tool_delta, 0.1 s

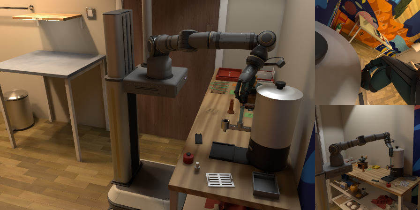R 320 401 938, 0 100 0, -82 0 -57, 21, tips 7 24 103, 22 56 105, 6 58 105. Base. Camera 661, 0 42 91, 100 1 0

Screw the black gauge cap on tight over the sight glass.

R499500499500500501486t503504499i499499500m499498499 B500500500
